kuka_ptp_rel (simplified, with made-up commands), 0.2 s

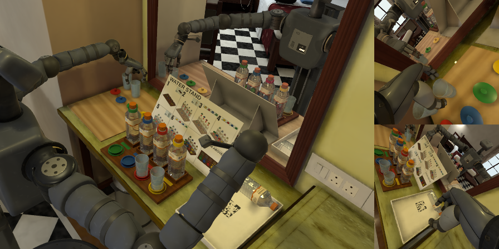R joints 97 86 -63 87 109 -92 -28, 442 -501 312, 0 0 -100, 82 57 0, 24, tips 15 20 124, 15 74 126, 6 44 74, -10 40 66, -22 39 60. L joints 81 37 -74 44 87 -57 -17, 745 347 100, 0 0 -100, -94 35 0, 64, tips 15 -7 124, 24 -86 126, 6 -86 126, -10 -40 66, -21 -39 60. Torso joints 642. Base. Camera -126 -820 966, 59 53 -62, 71 -70 7

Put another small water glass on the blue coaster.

R: PTP_REL {A1 0.00, A2 0.07, A3 0.00, A4 0.02, A5 0.04, A6 0.01, A7 -0.04}
L: PTP_REL {A1 -1.04, A2 -0.06, A3 0.20, A4 -0.04, A5 -0.16, A6 0.90, A7 -0.21}
L: GRIP(54.6)
L: SET_thumb({thumb_x 0.0, thumb_y -7.1, thumb_z 0.0})
L: SET_index({index_x 0.0, index_y 7.7, index_z 0.0})
L: SET_middle({middle_x 0.0, middle_y 7.7, middle_z 0.0})
